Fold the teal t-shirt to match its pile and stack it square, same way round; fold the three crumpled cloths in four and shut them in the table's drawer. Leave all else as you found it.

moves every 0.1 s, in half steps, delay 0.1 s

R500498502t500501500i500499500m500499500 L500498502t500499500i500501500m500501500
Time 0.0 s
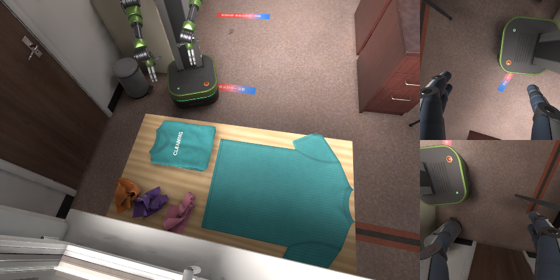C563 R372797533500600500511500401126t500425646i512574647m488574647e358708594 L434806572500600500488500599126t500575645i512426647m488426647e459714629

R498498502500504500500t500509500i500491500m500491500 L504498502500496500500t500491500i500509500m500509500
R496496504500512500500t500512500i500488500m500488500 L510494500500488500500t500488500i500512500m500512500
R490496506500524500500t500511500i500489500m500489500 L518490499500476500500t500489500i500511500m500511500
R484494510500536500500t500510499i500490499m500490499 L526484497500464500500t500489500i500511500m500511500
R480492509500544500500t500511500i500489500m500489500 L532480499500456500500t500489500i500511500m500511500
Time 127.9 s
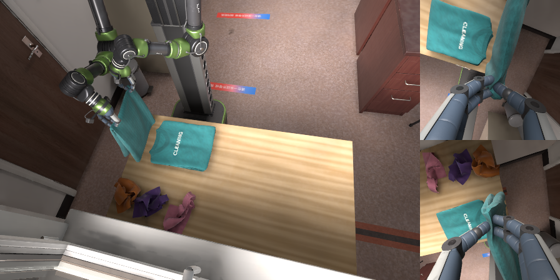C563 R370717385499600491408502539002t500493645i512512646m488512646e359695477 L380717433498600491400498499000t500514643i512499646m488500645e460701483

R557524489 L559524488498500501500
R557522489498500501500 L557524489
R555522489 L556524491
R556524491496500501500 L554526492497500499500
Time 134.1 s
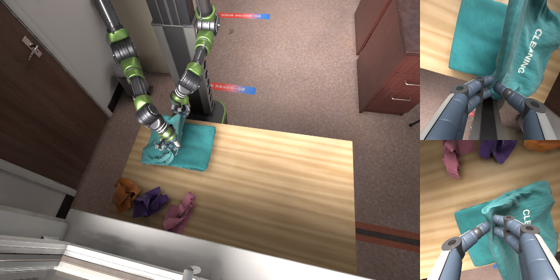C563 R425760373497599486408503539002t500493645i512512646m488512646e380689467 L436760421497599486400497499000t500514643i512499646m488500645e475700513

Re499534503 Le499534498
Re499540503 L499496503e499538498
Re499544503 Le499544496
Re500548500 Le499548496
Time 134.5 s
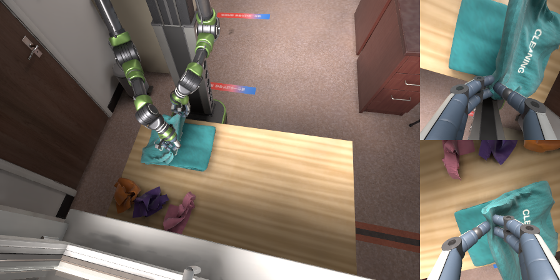C563 R425760373497599486408503539002t500493645i512512646m488512646e380695468 L436760421497599486400497499000t500514643i512499646m488500645e476706513

Re500550500 Le498552494
Re499552498 Le498554492
Re501552497 Le498556492
Re501552496 Le497556490
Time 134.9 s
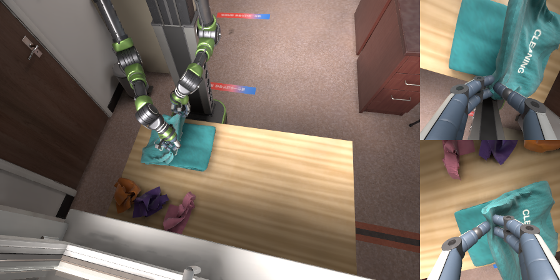C563 R425760373497599486408503539002t500493645i512512646m488512646e379703468 L436759421497599486400497499000t500514643i512499646m488500645e475714512

Re503550495 Le496556489
Re502550493 Le498556486
Re502548493 Le497558484
Re504548492 Le497558482
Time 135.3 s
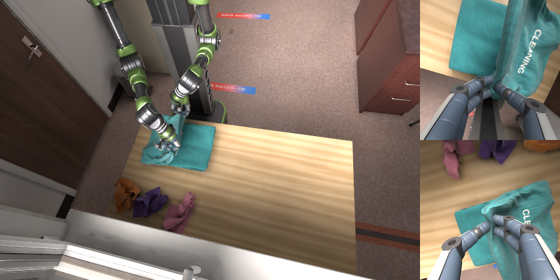C563 R425760373497599486408503539002t500493645i512512646m488512646e380712468 L436759421497599486400497499000t500514643i512499646m488500645e475723511

Re503548491 Le496558480
Re503546491 Le495558478
Re505546488 Le495558478
Re505546488 L501500502e495558476
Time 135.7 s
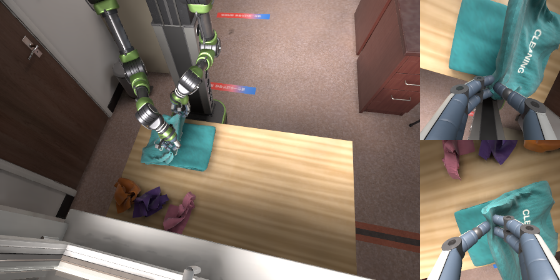C563 R425760373497599486408503539002t500493645i512512646m488512646e380720467 L436759421497599486400497499000t500514643i512499646m488500645e474733508

Re505546488 Le494558473
Re504544486 Le493558471
Re505540488 Le494552473
R499500503e505532488 Le494544475
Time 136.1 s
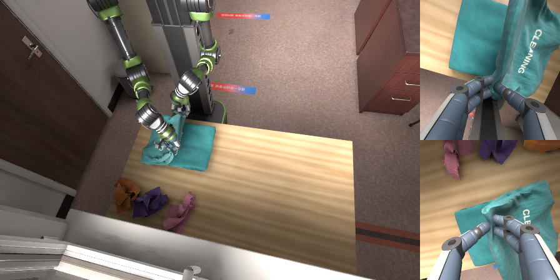C563 R425760373497599486408503539002t500493645i512512646m488512646e381728465 L436760421497599486400497499000t500514643i512499646m488500645e473742505

Re503524491 Le496534480
Re504518492 L499500503e497526484
Le498520488
hold
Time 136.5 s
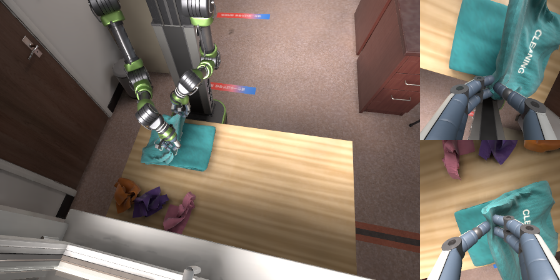C563 R425760372497599486408503539002t500493645i512512646m488512646e381733464 L436760421497599486400497499000t500514643i512499646m488500645e473749501

hold
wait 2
R506504500 L504506501
R512510498502500499500 L511510501502500499500
R522518497 L522518497
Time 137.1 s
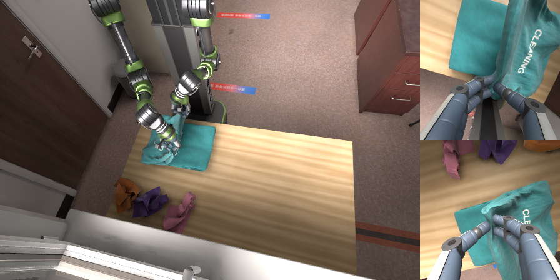C563 R425760372497599486408503539002t500493645i512512646m488512646e381734463 L436760421497599486400497499000t500514643i512499646m488500645e472750500

R530524495504498499500 L530524495504502499500
R536528493 L536530493
R537528493504496499500 L536530495503504497500
R536530493 L536530495
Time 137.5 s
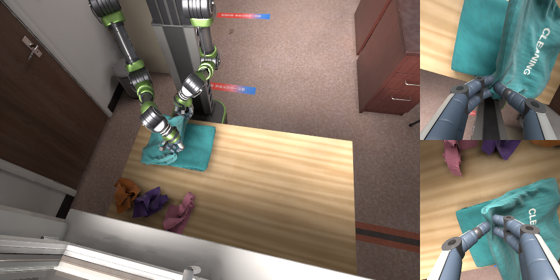C563 R430763371498599488408502539002t500493645i512512646m488512646e383732462 L440763420497599488400497500000t500514643i512499646m488500645e472750501

R536530493504496499500 L536528495503504497500
R537528493 L536530493504502499500
R538528494504496499500 L536530493504502499500
R538528494 L536530493504502499500
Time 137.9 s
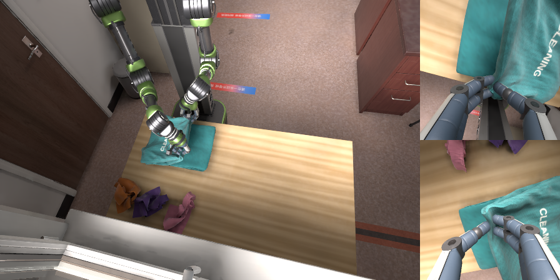C563 R436769370498600490407501537002t500493645i512512646m488512646e386730459 L447769419498599490400498502000t500514643i512499646m488500645e471750502

R536530493504496499500 L536530493504502499500
R536532493 L536530495504502499500
R534530494504498499500 L534532496503502497500
R532532496504500499500 L532534496503502497500
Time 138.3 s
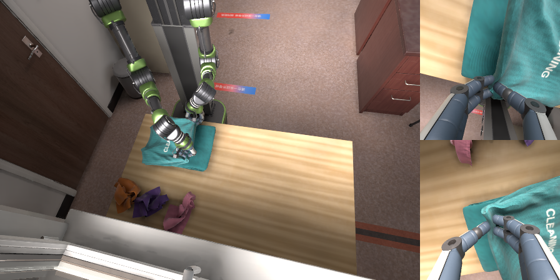C563 R442774368498600493406501535002t500493645i512512646m488512646e389726457 L453774417498600493400498503000t500514643i512499646m488500645e470750501

R532532494504500499500 L532534494503500497500
R530536495504500499500 L532534494504500499500
R530534495503500497500 L530536495506500498500
R530536497503500497500 L530536497
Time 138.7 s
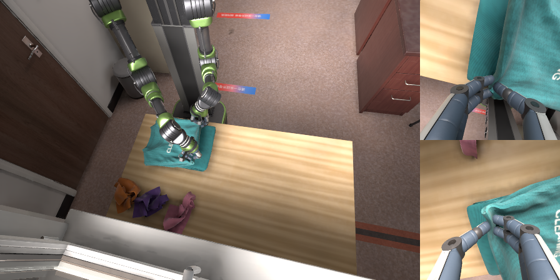C563 R448780367498600495406500535002t500493645i512512646m488512647e393722453 L459780416499600495400499503000t500514643i512499646m488500645e469750500

R532534496503500497500 L530536497504500499500
R532536494504500499500 L530536497504500499500
R530534495504500499500 L530534495504500499500
R525528494504500499500 L526530496504500499500
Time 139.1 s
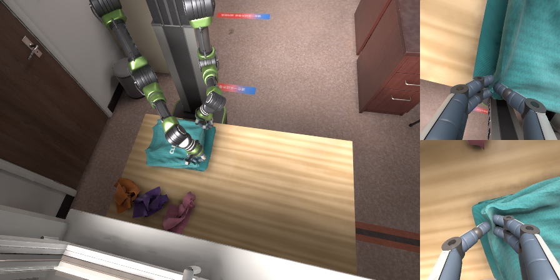C563 R453786366499600498406500535002t500493645i512512646m488512647e397716449 L464786415500600498400500503000t500514643i512499646m488500645e469750499

R518522498 L520522498504500499500
R511510501 L513512500
hold
hold
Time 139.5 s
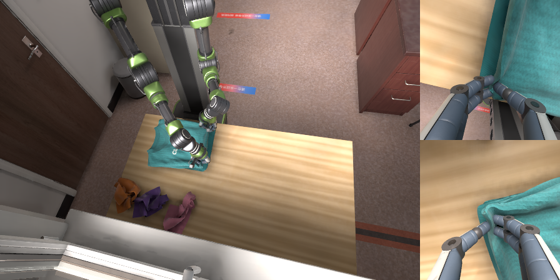C563 R457791365500600500406500535002t500493645i512512646m488512647e401705443 L468791414500600500400500503000t500514643i512499646m488500645e468750497

hold
hold
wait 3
R497498505
hold
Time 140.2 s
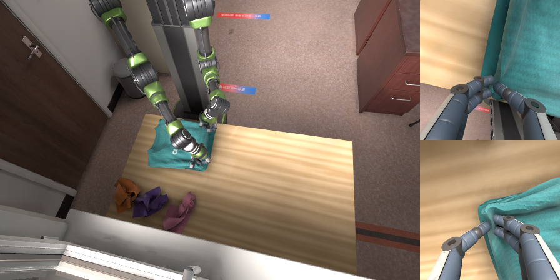C563 R457791365500600500406500535002t500493645i512512646m488512647e401705443 L468791414500600500400500503000t500514643i512499646m488500645e468750497

hold
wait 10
L499500503
R501502502502500499500t500524485i500480491m500479490e508472485 L501506502t500479489i500519488m500515490
R501506504t500508494i500493496m500492495e513452475 L501510502t500491497i500502496m500500497
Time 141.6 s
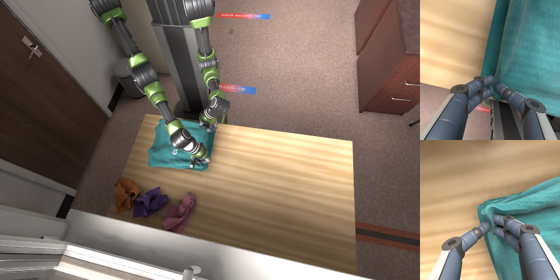C563 R457791366500600500406500535002t500493645i512512646m488512647e401706443 L468791414500600500400500503000t500514643i512499646m488500645e468750497

Rt500490500i500506500m500506499e511452476 L503510501500502500500t500505502i500484500m500483501
Rt500485501i500510501m500510500 Lt500509503i500480500m500480502
Rt500484501i500512501m500512501 Lt500512503i500480500m500480501
Rt500490501i500508501m500508501 Lt500509502i500489501m500489501
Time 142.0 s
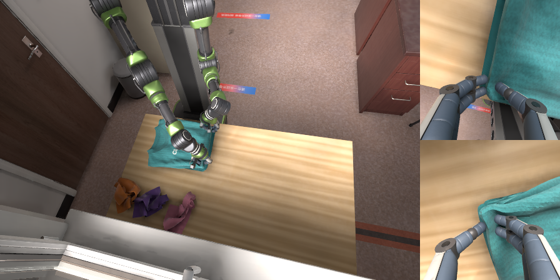C563 R458792365500600501406500535018t500482645i512518646m488518646e403699440 L469792414500600500400500504018t500519645i512484646m488484646e468751497

Rt500497501i500503501m500503501 Lt500506501i500496500m500496500
Lt500504501
Rm500499500 Li500501500m500501500
Rt500501500 Lt500501500
Lt500499500
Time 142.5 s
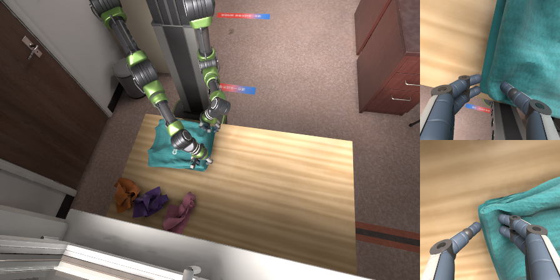C563 R458792365500600501406500535028t500476646i512522647m488522647e403699440 L468792414500600500400500504032t500527646i512478646m488478646e468750497

Ri500500499
Lt500498500
hold
Lt500498499
R499492503e493524511 L498492501498498501500
R495478504497502499500e481566533 L501478502496496501500
R491466505496502499500i500500501e472588546 L503464501496494501500t500499500
R469450509494504500500 L506452498496490501500
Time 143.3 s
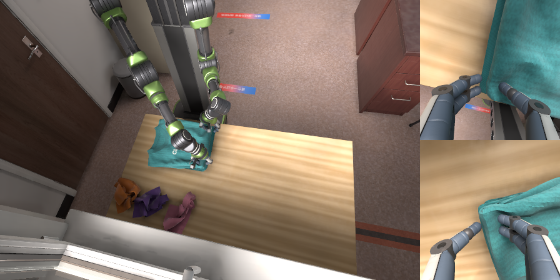C563 R458791365500600500406500535028t500477646i512522646m488522646e402703442 L468791414500600499400500503029t500523645i512478646m488478646e468751497

R445438513492506502500 L508446493494486502500
R421434514494510502500 L513448488494480502500
R406436514494512502500 L514454485496476501500
R398442515496514499500 L516460485496474501500
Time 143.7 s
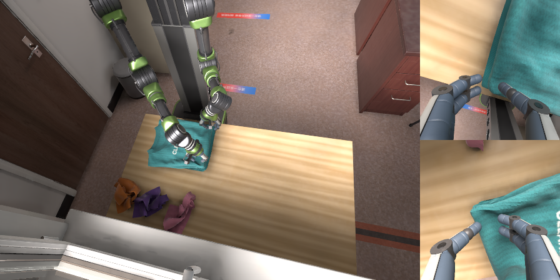C563 R451783367500600497407501538028t500477646i512522647m488522646e395720452 L470783413499600496400499496028t500523645i512478646m488478646e468751496

R395446514497514499500 L516464483496476501500
R393450514498514501500 L516468483496476501500
R394452516498514501500 L516470485498478501500
R393458519498514501500 L516472485498478501500
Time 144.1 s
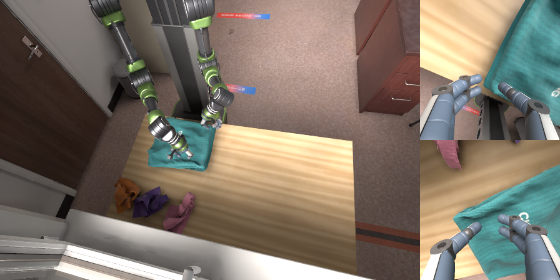C563 R434774369500600495411502545028t500477646i512522647m488522646e385730459 L473777410498600494402497482028t500523645i512478646m488478646e469751494

R391462521498512501500 L514474485498480501500
R388470522498512501500 L512476486498480501500
R386474525498514501500 L512480486499482503500
R387480527500518500500 L512482486499482503500
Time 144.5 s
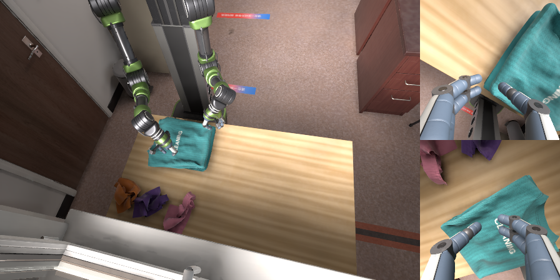C563 R416767371499600493414503551028t500477646i512522647m488522646e377736464 L475773407499600493405497470028t500523645i512478646m488478646e469751492

R387484529500522500500 L512484486498484501500
R388488531502524499500 L513486488500484500500
R386492531500524500500 L513486488500486500500
R386494531499524498500 L513488488500486500500
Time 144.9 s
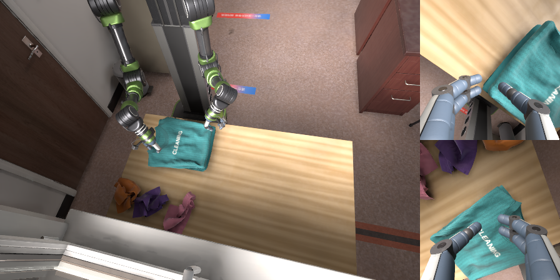C563 R397764376499600493421504561028t500477646i512522647m488522646e370740470 L478771404498600493408496461028t500523645i512478646m488478646e470751490

R387498533499524498500 L511490488500486500500
R389498534499522498500 L511490488500486500500
R389498534500522500500 L511490488500486500500
R389498534500522500500 L511492488500488500500
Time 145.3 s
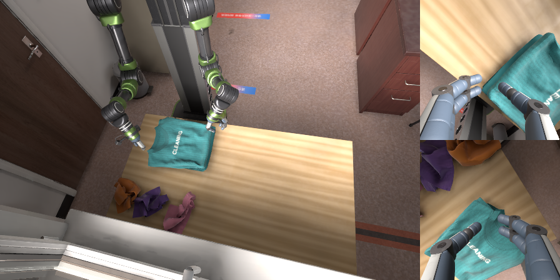C563 R379764381500600493430505571028t500477646i512522647m488522646e363743477 L480769402499600493412496454028t500523645i512478646m488478646e471751488

R387500533502522499500 L511492488501488502500
R387500533502522499500 L511492488501488502500
R387500533500522500500 L511492488499486503500
R389500534500522500500 L511492488498486501500
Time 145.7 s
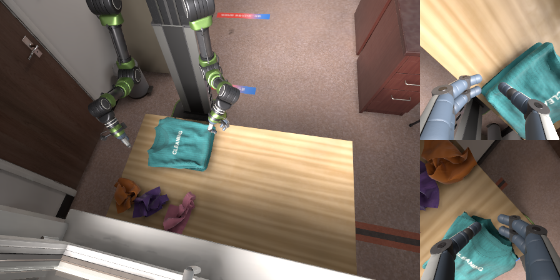C563 R360764386499600493439505579028t500477646i512522647m488522646e358745482 L482768399498600493415495447028t500523645i512478646m488478646e472751485

R389498534500522500500 L512492490500486500500
R401498531500518500500 L510492491500488500500
R420500525500516500500 L508492491500490500500
R447500517
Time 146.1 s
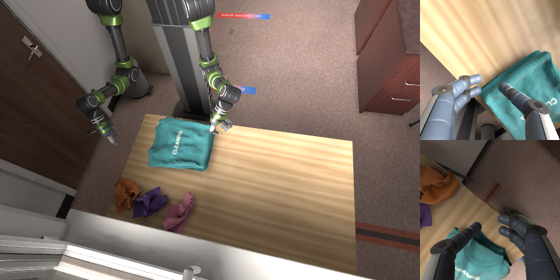C563 R342764391499600493450506586028t500477646i512522647m488522646e354746485 L484766397498600493420495441028t500523645i512478646m488478646e472751484

L504498499
R491498505
hold
hold
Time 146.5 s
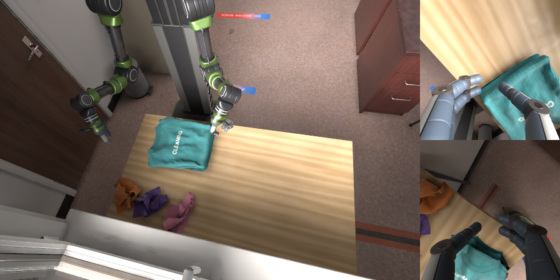C563 R335764393499600493453506588028t500477646i512522647m488522646e353746486 L484766396499600493421494439028t500523645i512478646m488478646e472751483

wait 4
R502500499
hold
hold
hold
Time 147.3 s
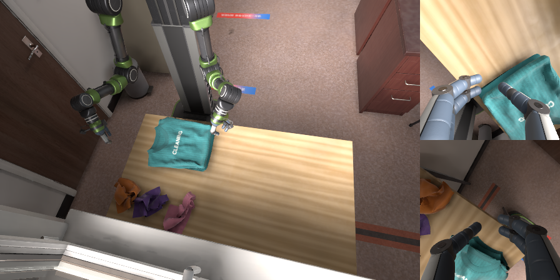C563 R335764393499600493453505588028t500477646i512522647m488522646e353746486 L484766396499600493421494439028t500523645i512478646m488478646e472751483

hold
B502504500
B506512500
R501498502 B512522500
R506498498 B518533500
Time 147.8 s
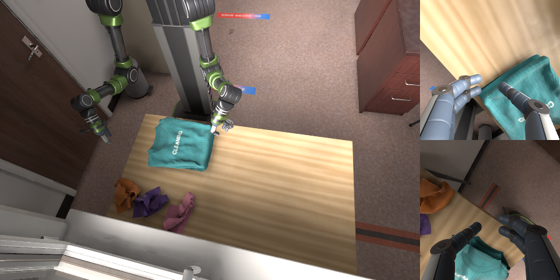C563 R336764392499600493453506588028t500477646i512522647m488522646e354746485 L485766396499600493421495439028t500523645i512478646m488478646e474751482

B524543501
B528551501
B531556500
L501498502 B532559500
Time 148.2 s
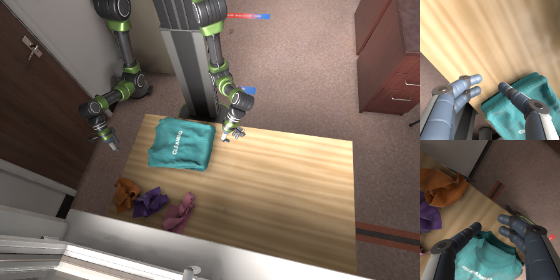C563 R351764379499600493453506588028t500477646i512522647m488522646e368746473 L500766383499600493421495439028t500523645i512478646m488478646e488751470

B533560500
B533560501
B532558500
B529554500
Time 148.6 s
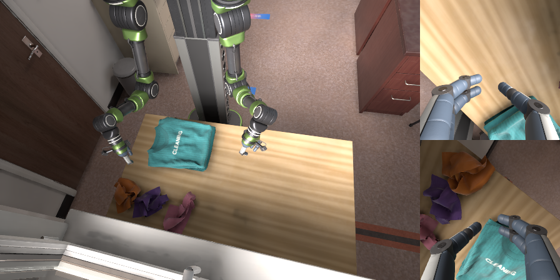C563 R372764361499600493453505588028t500477646i512522647m488522646e389746454 L521766365499600493421494439028t500523645i512478646m488478646e509751452

B526547500
B522539501
B516529501
B510519500
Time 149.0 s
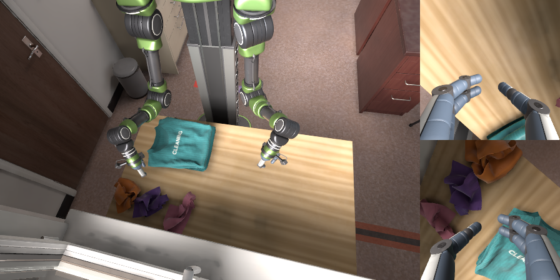C563 R390764346498600493453505588028t500477646i512522647m488522646e407746440 L539766349498600493421494439028t500523645i512478646m488478646e526751437

hold
hold
hold
hold
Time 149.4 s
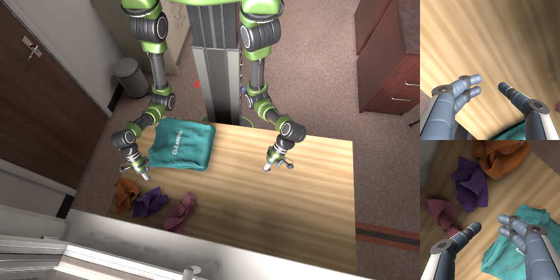C563 R394764343499600493453505588028t500477646i512522647m488522646e411747436 L543766346498600493421494439028t500523645i512478646m488478646e530751434

hold
hold
hold
hold
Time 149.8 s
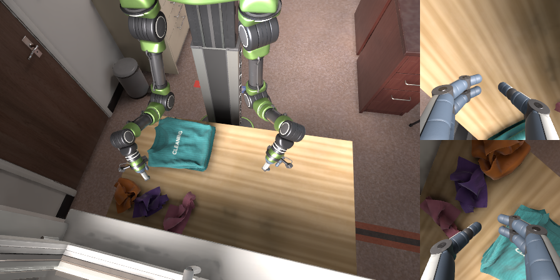C563 R393764343499600493453505588028t500477646i512522647m488522646e411746436 L542766346499600493421495439028t500523645i512478646m488478646e530751433

hold
hold
hold
hold
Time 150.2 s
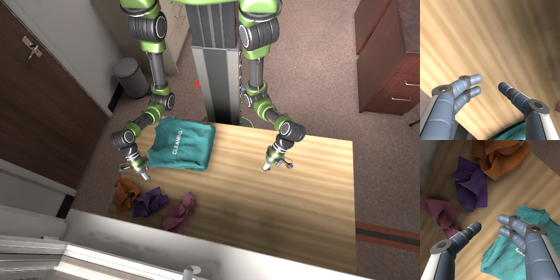C563 R393764343499600493453505588028t500477646i512522647m488522646e411746436 L542766347499600493421494439028t500523645i512478646m488478646e530751433

R506504494t500505500i500495500m500496500 L483504499t500496500i500504500m500504500
R512510484502500499500m500495500 L463508497502502499500t500495500i500505500m500505500
R520518471504498499500t500503499i500497499m500498500 L433516493504502499500t500498500i500502500m500502500
R525526459t500510496i500492497m500493498 L413522489504502499500t500494498i500505499m500505499
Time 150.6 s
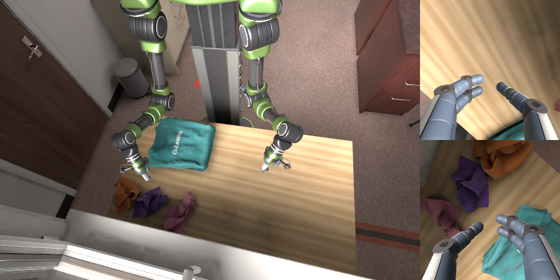C563 R394765341499600494453505588020t500481646i512518647m488519647e411746435 L539767346499600494421495439021t500519645i512481647m488481646e530751434

R530530453504498499500t500501500i500499500m500499500 L400526487504502499500t500499500i500502500m500502500
R531532451504498499500 L395526486504504499500t500495499i500504499m500504499
R531532453506498498500 L393526487504504501500t500502501i500499500m500499500
R531530451504498501500 L393526487506504500500i500499501m500499501
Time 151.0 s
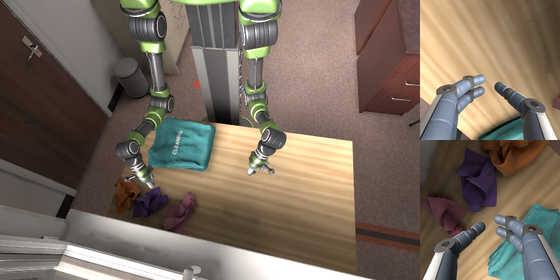C563 R399770333500600497452503588016t500483645i512516646m488517646e411745430 L523771344500600496420498440014t500516645i512484646m488484646e528751435

R531532453504498501500i500501500 L393526485t500502501i500499501m500499501
R530532453504498499500 L393526485504504499500
R529534458502496499500 L393526485502506499500
R528534460 L394524482502508499500
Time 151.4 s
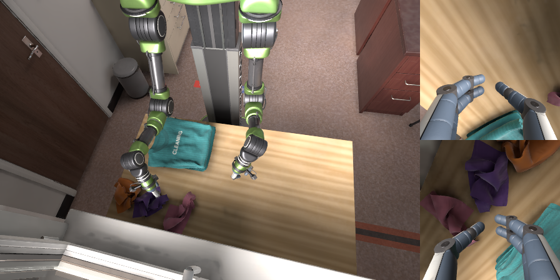C563 R404776325500600500451500587017t500482646i512517647m488517646e412742424 L505776341501600500419500442018t500518646i512483647m488483647e527751432

R527536465500496500500 L395524480501510502500
R527536465500496500500 L395524480499510502500
R525538467500496500500 L395524478499510502500
R525536465498496499500 L395524478499510502500
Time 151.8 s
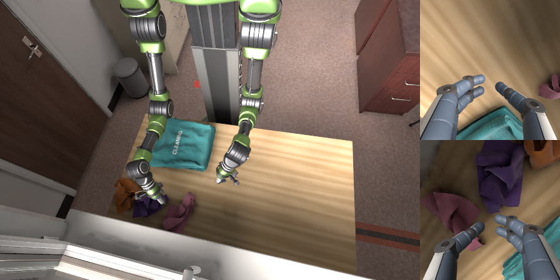C563 R409782319500600501449499586018t500482646i512517647m488517646e413739419 L487780337501600500416501446018t500518646i512483647m488483647e524750427

R525538467498496499500 L395524478500510500500
R525534467498496499500 L397524479500510500500
R521530473 L411520483500510500500
R517524480500498500500 L431516488499508502500
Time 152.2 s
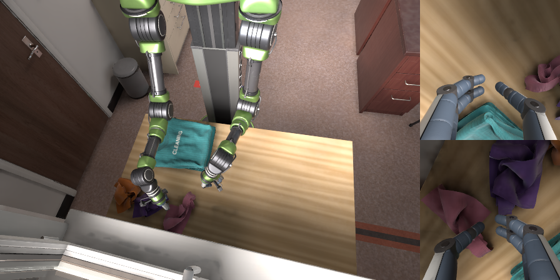C563 R413789313500600500447500585018t500482646i512517647m488517646e414737414 L470785333501600501413501451018t500518646i512483647m488483647e519748420

R511514488 L460508493
L482504497
hold
hold
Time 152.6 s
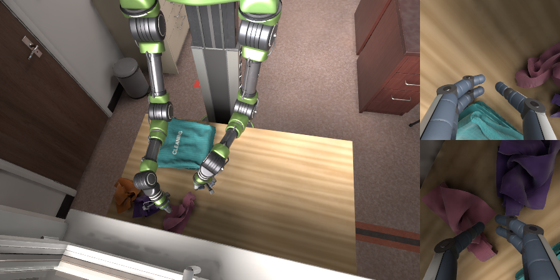C563 R414791310500600500446500584018t500482646i512517647m488517646e414735411 L463786332500600500411500453018t500518646i512483647m488483647e516747416

L501498502
hold
R501508498
R506526492
R513544488498498501500
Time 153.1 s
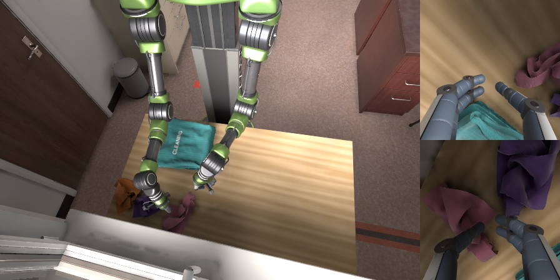C563 R414792310500600500446500584018t500482646i512517647m488517646e414735411 L463786332500600500411500453018t500518646i512483647m488483647e516747416

R516554485
R515548487
hold
hold
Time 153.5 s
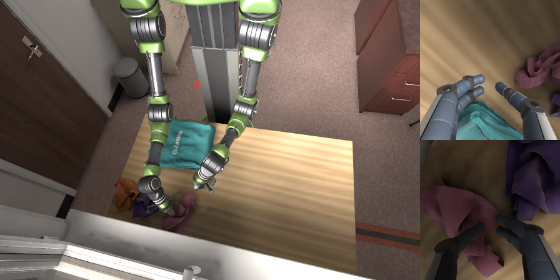C563 R417800307500600500446500584018t500482646i512517647m488517646e415733408 L463786332500600500411500453018t500518646i512483647m488483647e516747416

hold
hold
R501500502
R501512502
